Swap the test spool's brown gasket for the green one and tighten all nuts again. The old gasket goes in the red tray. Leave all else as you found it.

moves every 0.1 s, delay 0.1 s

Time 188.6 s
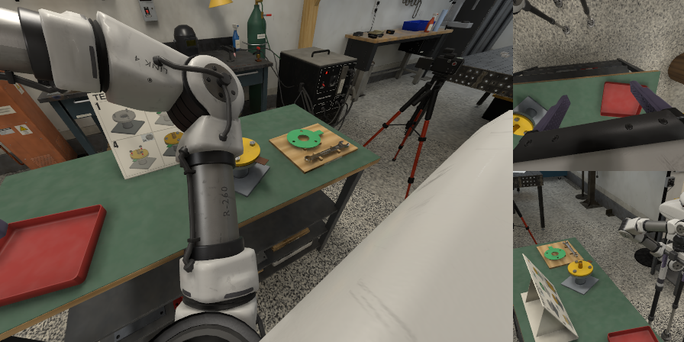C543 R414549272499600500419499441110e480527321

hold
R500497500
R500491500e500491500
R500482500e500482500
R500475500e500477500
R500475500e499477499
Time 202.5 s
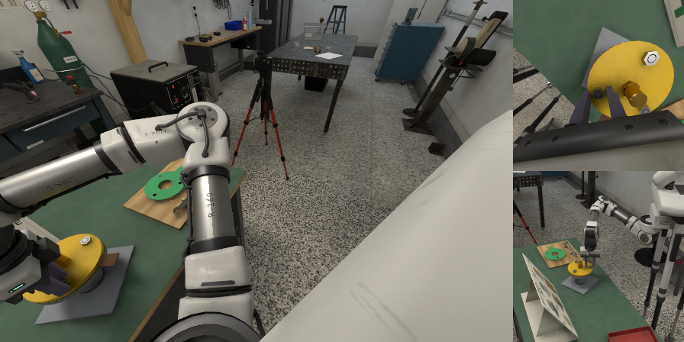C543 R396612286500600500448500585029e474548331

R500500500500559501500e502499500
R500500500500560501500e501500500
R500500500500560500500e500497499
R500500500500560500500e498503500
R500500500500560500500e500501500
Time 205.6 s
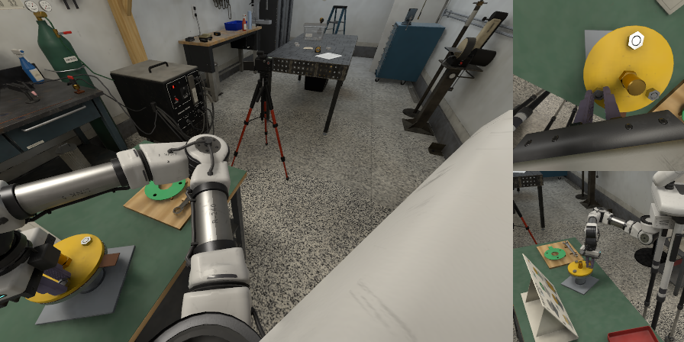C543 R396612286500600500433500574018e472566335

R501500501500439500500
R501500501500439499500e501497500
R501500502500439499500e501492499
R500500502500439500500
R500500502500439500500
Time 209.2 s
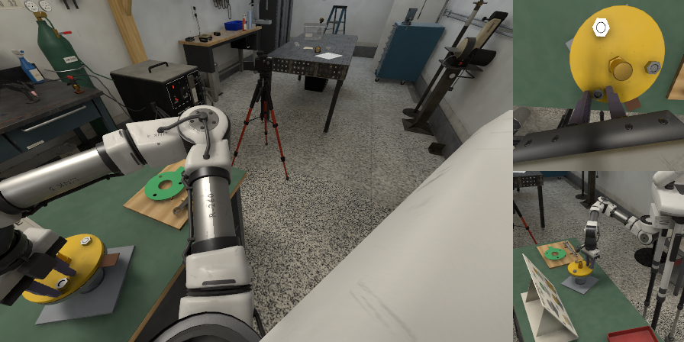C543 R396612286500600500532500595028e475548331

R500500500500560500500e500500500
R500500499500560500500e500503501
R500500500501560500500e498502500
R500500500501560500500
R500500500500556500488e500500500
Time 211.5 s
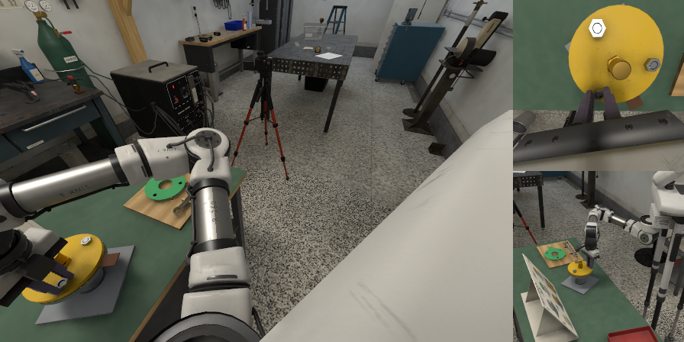C543 R396612286500600500494500600018e472564334

R501500501500439500500e501504501
R501500501500439499500e501496500
R501500501500439499500
R501500501500439500500e499505500
R500500501500439500500e500496499
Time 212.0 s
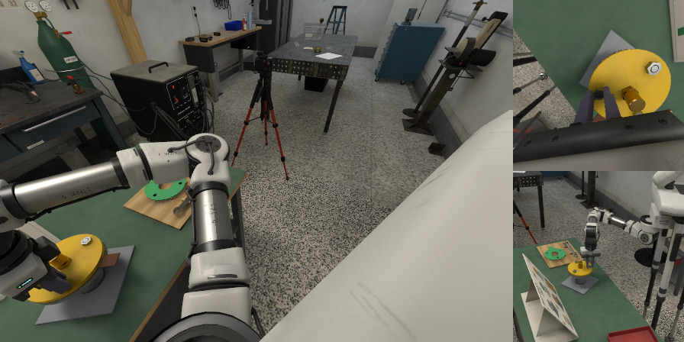C543 R396612286500600500408500539018e472567335

R500500501500439499500
R500500501500439500500
R500500501500439500500e501498500
R500500501500439500500e502490499
R500500501500439500500
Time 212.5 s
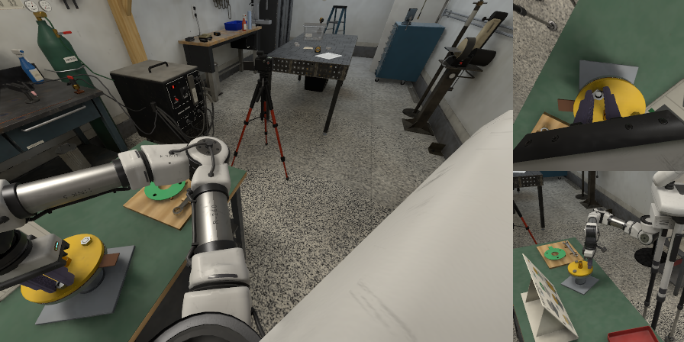C543 R396612286500600500432499427018e472566335

R500500501500439500500
R500500501501443500510e499496499
R500500501501464500500e503486499
R500500501500486500500
hold
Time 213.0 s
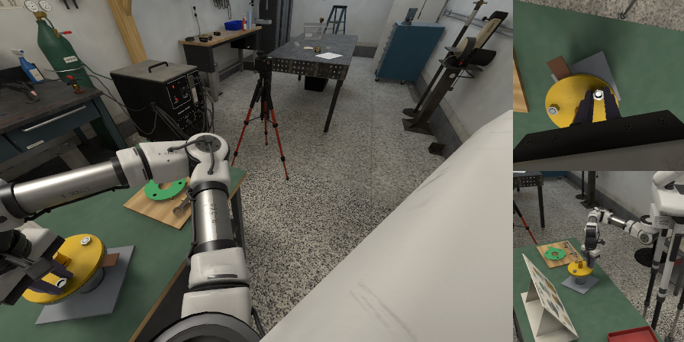C543 R396612286500600500502500400023e472564335

hold
hold
hold
hold
R500500500500524500500
R500500500500549500500
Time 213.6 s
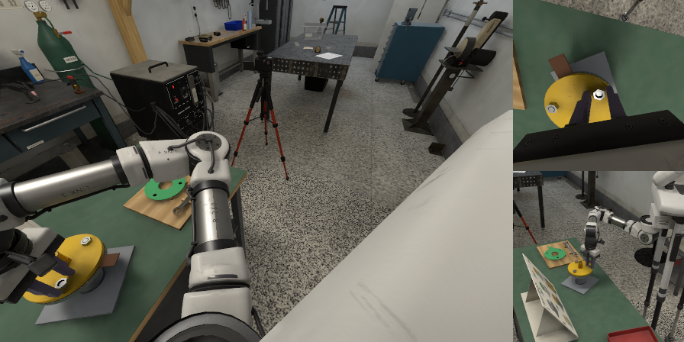C543 R396612286500600500490500401028e472564334

R500500500501559500500
R500500500500560500500
R500500500500560500500
R500500500500560500500
R500499500500560500500
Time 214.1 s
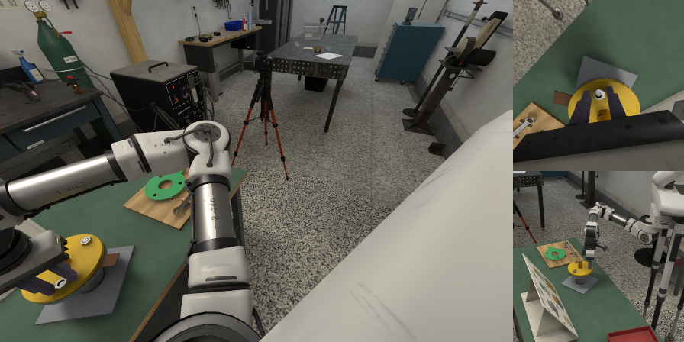C543 R396612286500600500412500453028e474555333

R500500500500560500500
R500500500500560500500
R500500500500560500500e501491497
R500499500500559500500e500498499
R500500500500559500500e500498499
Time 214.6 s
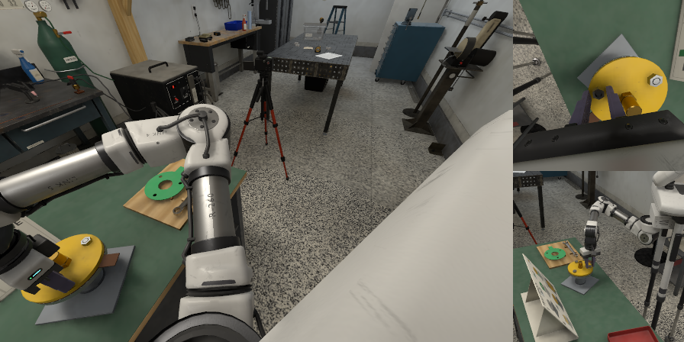C543 R396612286500600500418500557028e475548331

R500500500501560500500e500503501
R500500499501560500500
R500500499500560500500e499504501
R500500500500560500500e500501501
R500500500500560500500e500500500
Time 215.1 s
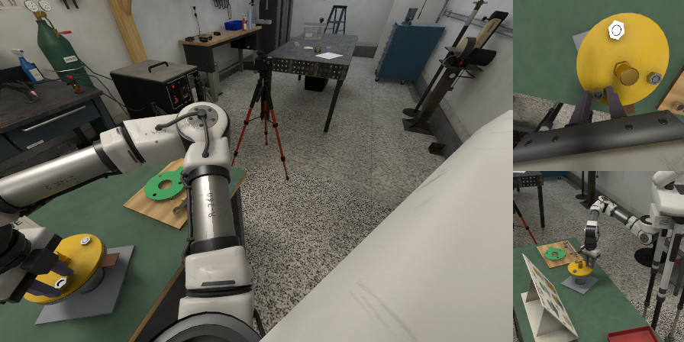C543 R396612286500600499512500599028e475549331

R500500501501560500500e501499500
R500500500501560500500e500498499
R500500500501560500500e499503501
R500500500500559500500
R499500500500559500500e499503501
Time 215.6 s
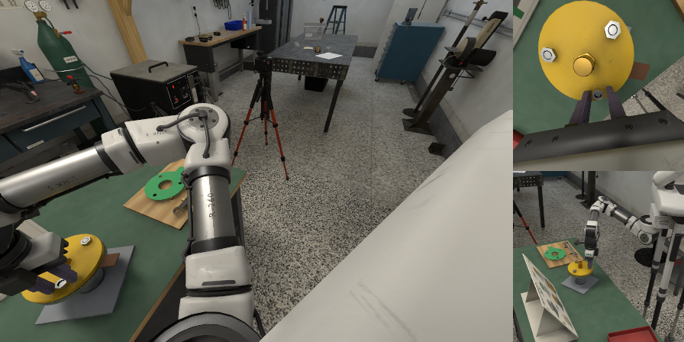C543 R396612286500600500594500535028e475548331

R500500500500560500500e500501500
R500500500500556500488
R500500500500536500500
R500500500500514500500
hold
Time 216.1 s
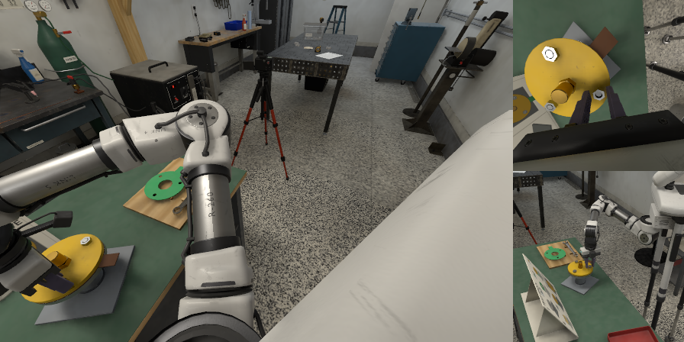C543 R396612286500600500588500452024e475545330

hold
R500500500
hold
R500500500500500500497
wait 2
R500500500500475500500e498511504
R500500500500450500500
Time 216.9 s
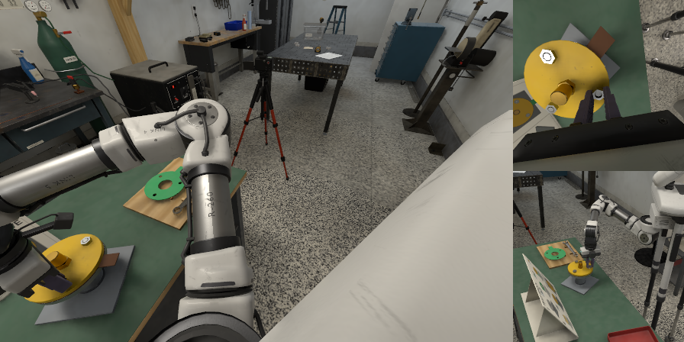C543 R396612286500600500593500463018e475547331

R500500500500440500500
R500500500500439500500
R500500500500439500500
R500500500500439500500e497521505
R500500500500439500500
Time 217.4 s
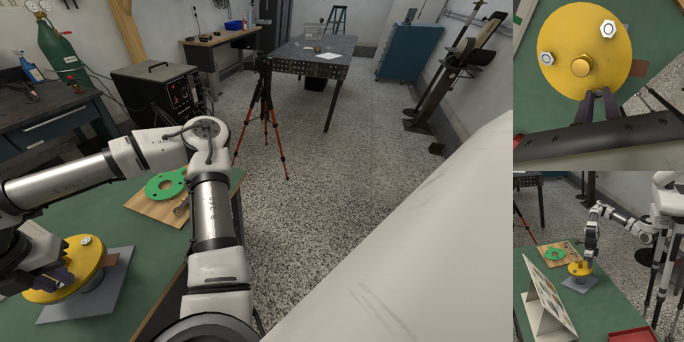C543 R396612286500600500575500567018e473557333

R500500501500439500500
R500500501500439500500
R501500501500439500500
R500500501500439500500
R500500501500439499500
